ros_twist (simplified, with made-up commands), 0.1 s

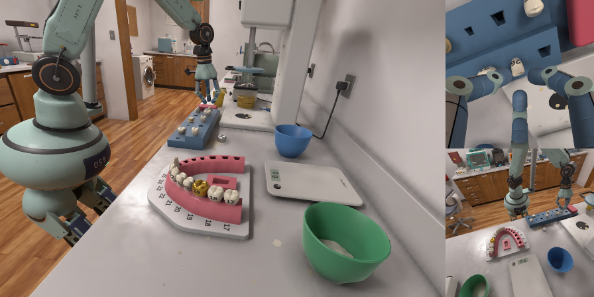R 402 267 102, 14 8 -99, 76 63 15, 21, tips 0 -19 147, 16 9 146, -16 9 147. Base. Camera 557 -659 326, -8 90 -43, 99 12 7

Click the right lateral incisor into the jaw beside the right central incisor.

twist: {linear: {x: 0.010, y: 0.000, z: -0.030}, angular: {x: 0.00, y: 0.00, z: 0.00}}
gripper: {position: 0.021}
thumb: {thumb_x: 0.000, thumb_y: 0.000, thumb_z: 0.000}
index: {index_x: 0.000, index_y: 0.000, index_z: 0.000}
middle: {middle_x: 0.000, middle_y: 0.000, middle_z: 0.000}
cmd_vel: {linear: {x: 0.000, y: 0.000}, angular: {z: 0.00}}
